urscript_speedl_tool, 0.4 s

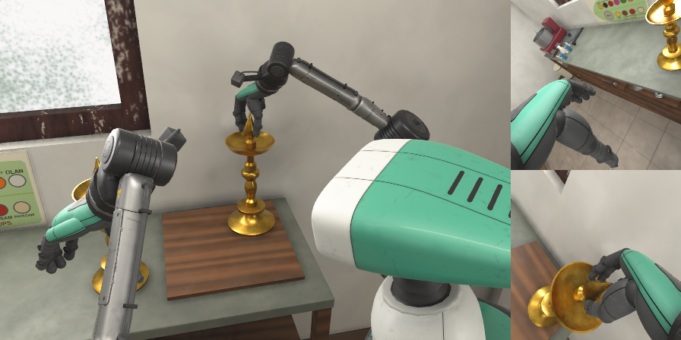R -18 484 1051, 1 100 0, -58 1 81, 32, tips 12 23 124, 24 69 125, 5 71 125, -10 42 56, -22 42 51. L -220 431 488, 0 100 0, 94 0 -35, 96, tips 15 12 123, 21 -106 124, 4 -106 125, -13 -107 122, -28 -104 102. Base. Camera 1568, 0 50 87, 100 1 0

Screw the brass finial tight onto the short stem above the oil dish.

speedl(in_tool([0.000, -0.001, 0.001, -0.01, 0.00, -0.35]), a=5) # right
rq_move(153) # right
set_thumb([0.005, -0.004, 0.000]) # right
set_index([-0.002, 0.004, 0.000]) # right
set_middle([0.003, 0.000, 0.000]) # right
set_ring([0.001, -0.005, 0.020]) # right
set_little([0.001, -0.006, 0.017]) # right
speedl(in_tool([0.000, 0.000, 0.000, 0.00, 0.00, 0.00]), a=5) # left
rq_move(0) # left
set_thumb([0.000, 0.000, 0.000]) # left
set_index([0.000, 0.000, 0.000]) # left
set_middle([0.000, 0.000, 0.000]) # left
set_ring([0.000, 0.000, 0.000]) # left
set_little([0.000, 0.000, 0.000]) # left
set_base([0.000, 0.000, 0.000])
